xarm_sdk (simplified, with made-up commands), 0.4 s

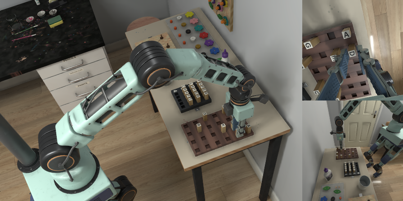R 596 -112 55, -1 0 -100, -27 -96 0, 22. Base. Camera 95 -621 1126, 23 60 -76, 83 -54 -17
arm.set_servo_cartesian([596.3, -112.4, 54.7, 179.9, 0.7, -15.8])
arm.set_gripper_position(137)
base.move(0.0, 0.0, 0.0)

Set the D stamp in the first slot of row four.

arm.set_servo_cartesian([596.3, -112.4, 53.7, 179.9, 0.6, -15.9])
arm.set_gripper_position(45)
base.move(-0.1, 0.0, 0.0)
